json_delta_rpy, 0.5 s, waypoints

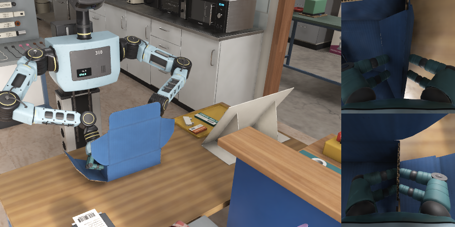R 505 -132 26, 62 1 -78, 1 -100 -1, 0, tips 19 -6 107, 19 7 107, -19 6 107, -19 -6 107. L 465 95 40, 0 -26 -97, 1 97 -26, 32, tips 19 25 111, 19 -23 109, -19 -23 110, -19 24 110. Base. Camera 1599 -583 890, -73 51 -45, 56 83 3

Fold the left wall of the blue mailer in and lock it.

{"right": {"position": {"x": 0.0, "y": -1.1, "z": -7.3}, "rotation": {"roll": -0.4, "pitch": -2.5, "yaw": -0.1}, "thumb": {"thumb_x": 0.0, "thumb_y": 7.6, "thumb_z": -6.1}, "index": {"index_x": 0.0, "index_y": -13.3, "index_z": -11.3}, "middle": {"middle_x": 0.0, "middle_y": -13.6, "middle_z": -12.0}, "ring": {"ring_x": 0.0, "ring_y": 13.2, "ring_z": -12.1}}, "left": {"position": {"x": 0.4, "y": 5.0, "z": -16.7}, "rotation": {"roll": 7.4, "pitch": -0.1, "yaw": 0.1}, "grip": 0.17, "thumb": {"thumb_x": 0.0, "thumb_y": -6.6, "thumb_z": -3.7}, "index": {"index_x": 0.0, "index_y": 7.8, "index_z": -3.0}, "middle": {"middle_x": 0.0, "middle_y": 6.7, "middle_z": -3.3}, "ring": {"ring_x": 0.0, "ring_y": -8.3, "ring_z": -3.8}}, "base": {"forward": 0.0, "left": -0.1, "turn_left": 0.0}}
